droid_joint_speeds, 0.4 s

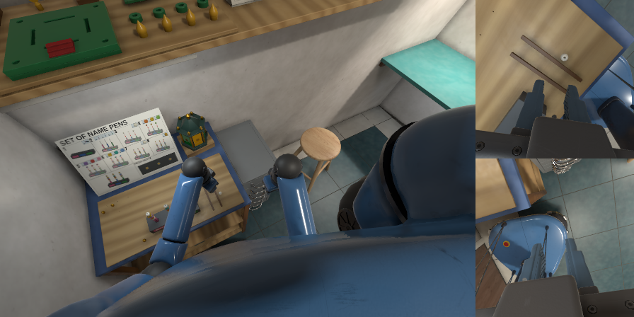R joints 9 -21 134 1 -108 -9, 311 -250 199, 10 0 -100, 0 -100 0, 28. L joints -33 7 96 4 -94 -25, 432 -28 137, 8 -13 -99, -85 -53 0, 28. Torso joints 768. Base. Camera 92 -23 927, 47 -18 -87, -35 -94 0

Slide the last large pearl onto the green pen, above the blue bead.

[0.00, -0.01, 0.01, 0.00, 0.00, 0.00, 0.71, -0.08, 0.22, -0.86, 0.14, 0.56, -0.98, 0.71, 0.000, 0.000, 0.000, 0.000]
